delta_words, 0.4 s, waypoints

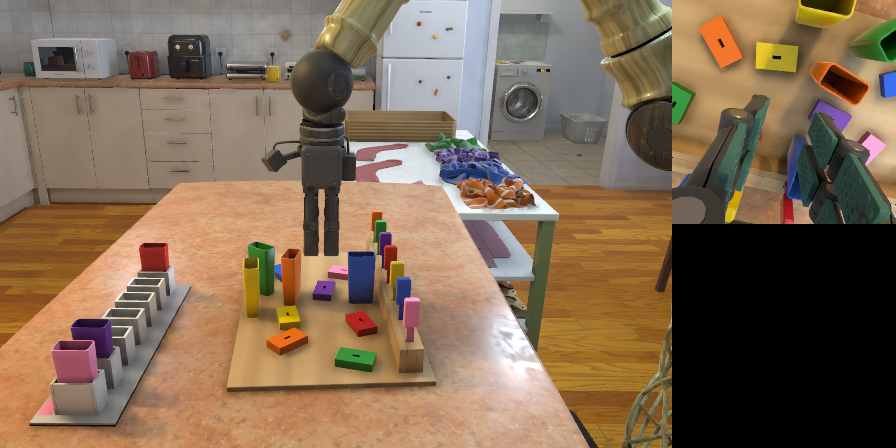R -19 319 823, 0 100 0, -2 0 100, 36. Base. Camera 454, 0 34 94, 100 -1 0

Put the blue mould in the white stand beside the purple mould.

R right 64 down 14 away 40 tipright 1 B500500500
